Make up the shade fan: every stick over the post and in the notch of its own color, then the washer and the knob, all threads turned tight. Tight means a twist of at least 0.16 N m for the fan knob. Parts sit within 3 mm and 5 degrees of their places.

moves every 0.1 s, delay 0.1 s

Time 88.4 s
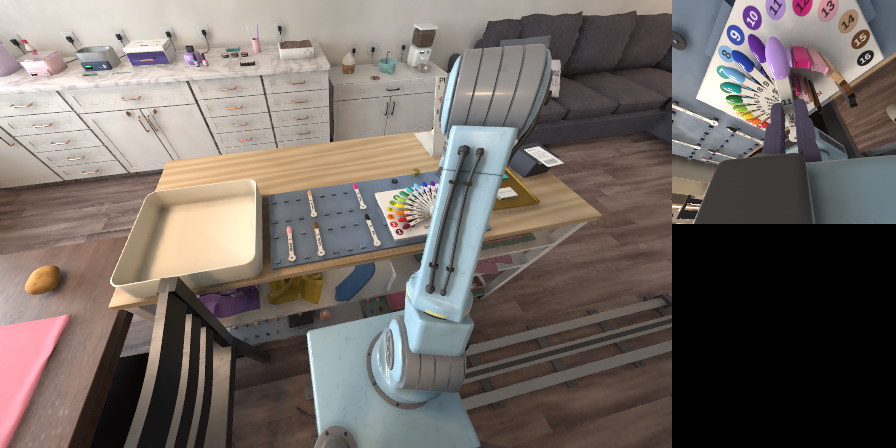C552 R582622390500600500591499459010e546533327

R502506501
R501508500
R500512500
R500515500e498505508
R500516500
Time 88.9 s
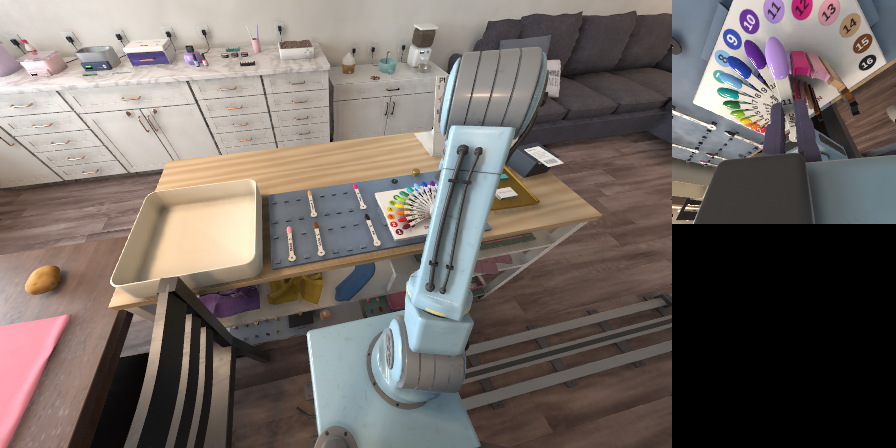C552 R583626390500600500591500459010e547534329

R499516500
R500513500
R500509500
R500504500
hold
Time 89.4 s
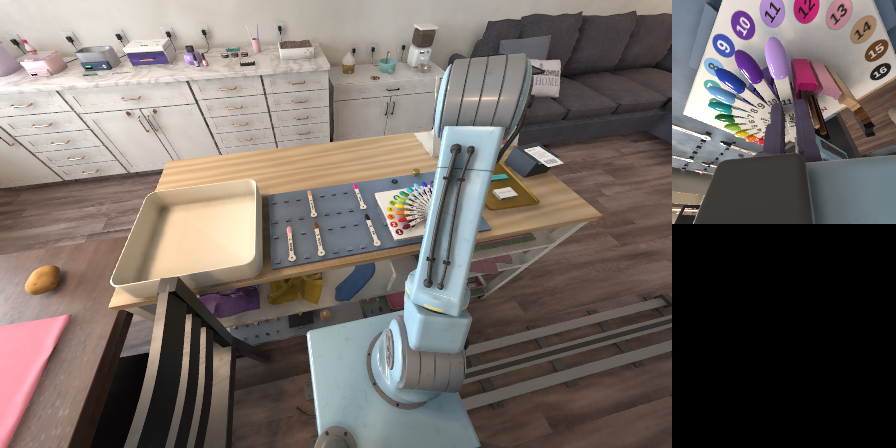C552 R583633390500600500591500459010e547536332

hold
R500500500500500500511
hold
hold
hold
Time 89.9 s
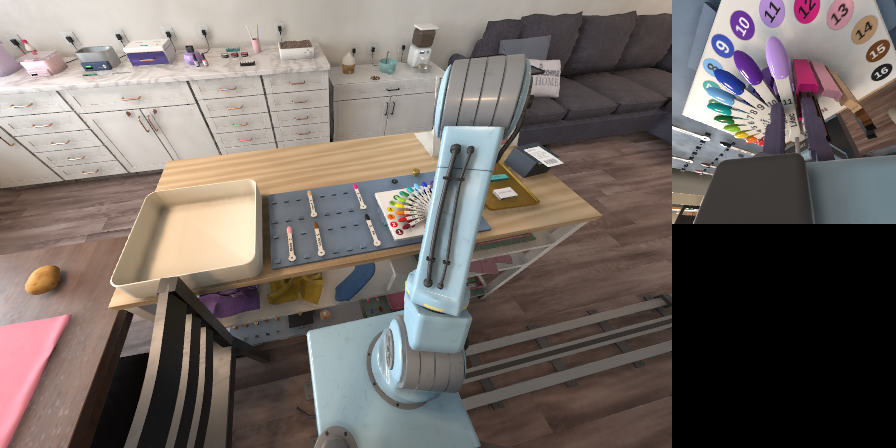C552 R583633390500600500591499459022e547536333

R500496500
R499489500
R491487502500497500500
R479490504500494500500
R466495506500490500500
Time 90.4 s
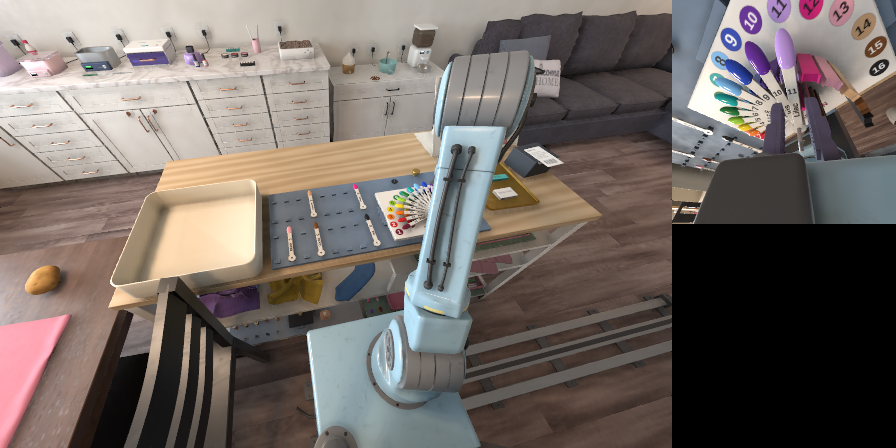C552 R580629391500600500592500461022e546535331

R455500508500487500500
R449505509500486501500
R448508509500486501500
R449510509500485500500
R448511509500485500500
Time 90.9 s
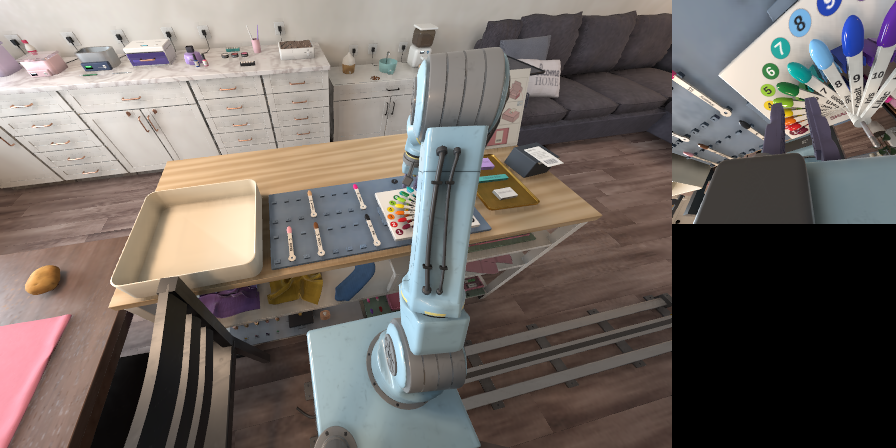C552 R555631395500600500599500485022e537534330

R449512509500486500500
R449514509500486500500
R452515509500486500500
R455516508500487500500
R464515506500490500500
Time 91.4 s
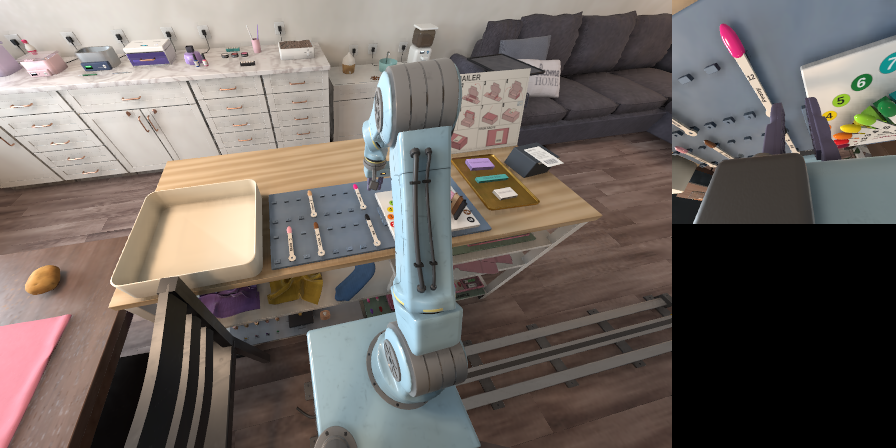C552 R528638400500600499599500512022e527538334

R476514504500494501500
R489509502501497501500
R496505501
R499501500
R501500500500500500500
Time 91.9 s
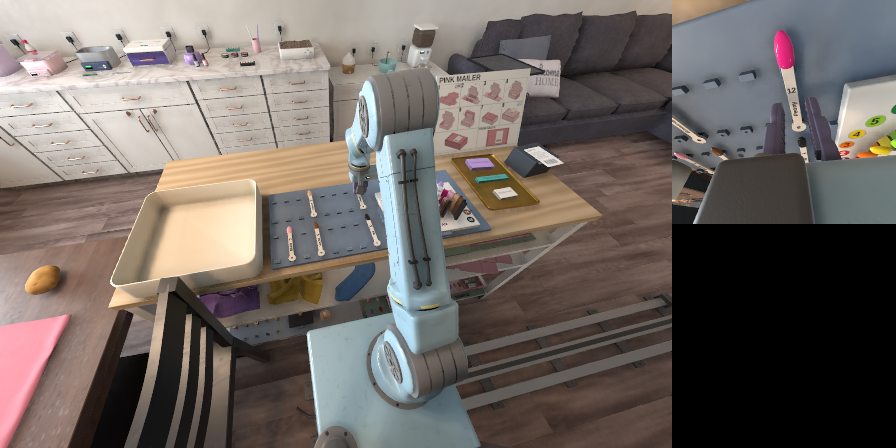C552 R518644402500600500598500521022e522542337

hold
R501504500
R502511500
R502513500
R502508500
R502504500500500500478
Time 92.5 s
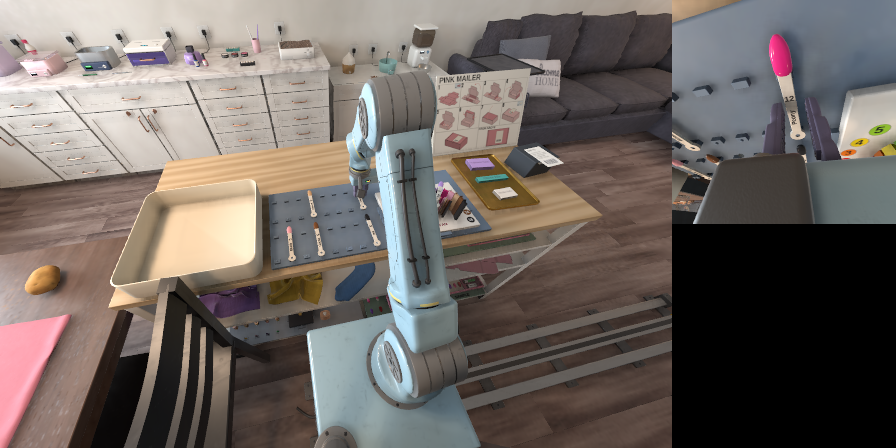C552 R519648402500600500598500521022e522543339

hold
hold
hold
hold
hold
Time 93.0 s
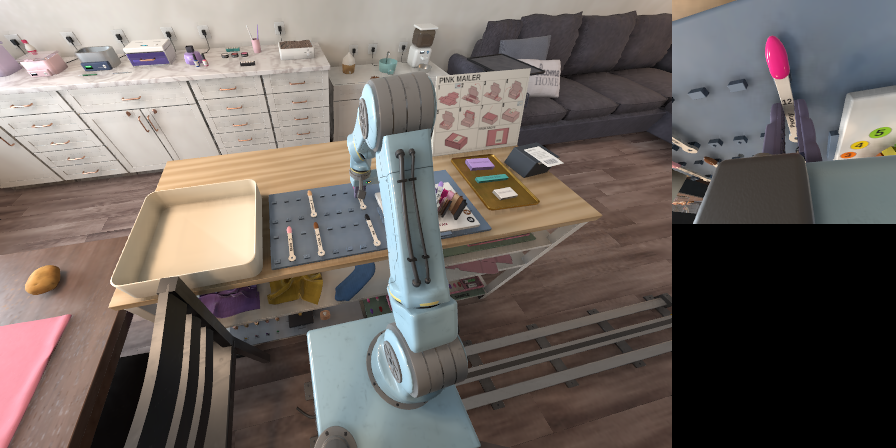C552 R519648402500600500598500521011e522544340

R501496500
R503488500
R512481498500504500500
R525476495500510500500
R537474492500515500500
